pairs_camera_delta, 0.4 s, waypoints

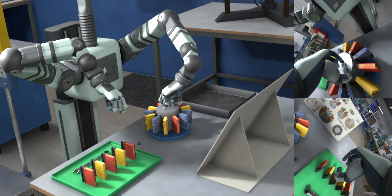R -106 53 1526, 11 92 36, 76 15 -63, 13, tips 14 21 90, 14 58 91, 5 36 62, -8 34 55. L 97 36 1734, 10 92 37, 100 -10 -3, 11, tips 15 -23 90, 15 -56 91, 5 -37 57, -8 -35 50. Base. Camera 784, -9 -92 -37

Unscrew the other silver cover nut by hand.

R: position x=+0 y=+0 z=+0 rotation rx=+0.0 ry=+0.0 rz=+0.0 grip=+1 thumb thumb_x=+0 thumb_y=+0 thumb_z=+0 index index_x=+0 index_y=+0 index_z=+1 middle middle_x=+0 middle_y=+0 middle_z=+0 ring ring_x=+0 ring_y=+0 ring_z=+0 | L: position x=-2 y=+1 z=+0 rotation rx=+5.2 ry=+49.7 rz=+20.4 grip=+1 thumb thumb_x=+0 thumb_y=+1 thumb_z=+0 index index_x=-1 index_y=+0 index_z=+0 middle middle_x=+0 middle_y=+0 middle_z=+5 ring ring_x=+0 ring_y=+1 ring_z=+4 | base forward=+0 left=+0 turn_left=+0.0
